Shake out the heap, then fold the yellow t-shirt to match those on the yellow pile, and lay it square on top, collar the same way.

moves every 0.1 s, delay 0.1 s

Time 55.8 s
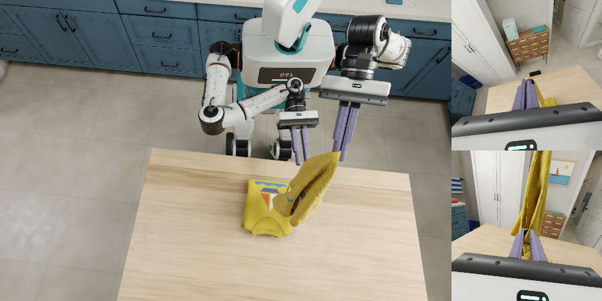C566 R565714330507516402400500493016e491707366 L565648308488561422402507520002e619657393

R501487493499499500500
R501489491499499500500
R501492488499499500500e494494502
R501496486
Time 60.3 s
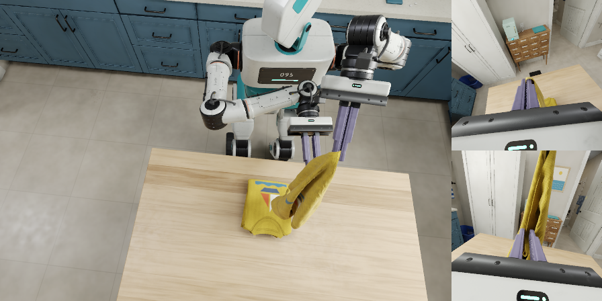C566 R567700316501514401400500499014e493699368 L565648308488561422402507520002e619657393

hold
hold
hold
hold
hold
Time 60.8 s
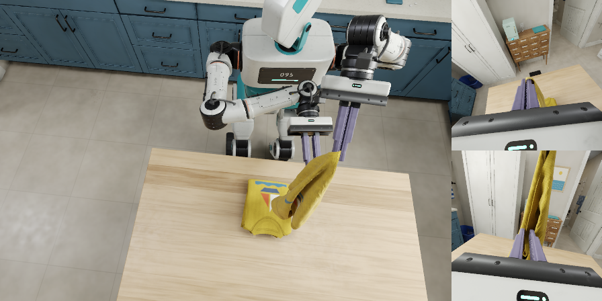C566 R567700316501514401400500499014e493699368 L565648308488561422402507520002e619657393

hold
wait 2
R499502500500499500500
R499505500
R498508500500498499500
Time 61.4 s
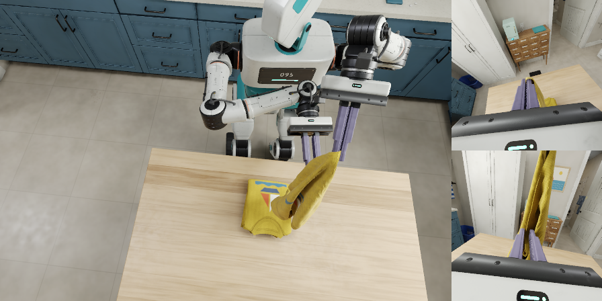C566 R567700316502514401400500498014e493700368 L565648308488561422402507520002e619657393

R498510501500497499500
R498511500
R499511499
R500512499
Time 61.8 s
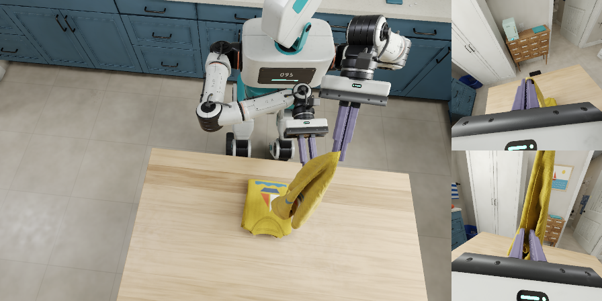C566 R566704316505514401400501495014e490703367 L565648308488561422402507520002e619657393

R500512500
R500511500
R501511500e501501500
R501509500e500500500
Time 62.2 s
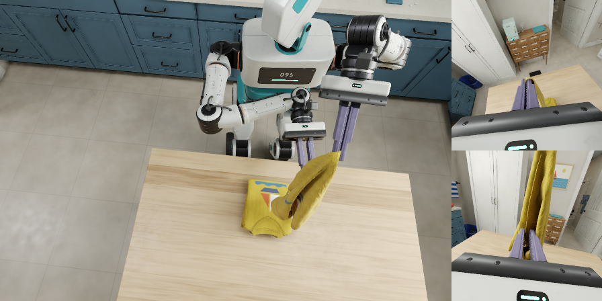C566 R566709316505514401400501495014e490706367 L565648308488561422402507520002e619657393

R501506500e501501500
Re500504499
hold
hold
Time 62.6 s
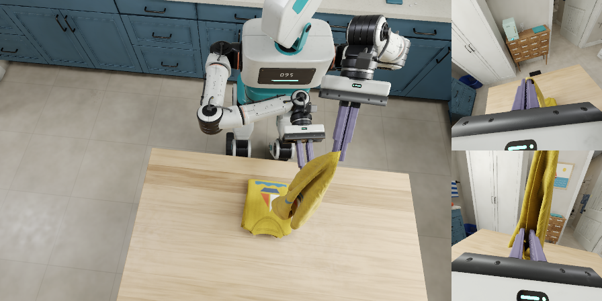C566 R566712316505514401400501495014e490706367 L565648308488561421402507520002e619657393

hold
hold
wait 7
R500502499500500501500
R500504497
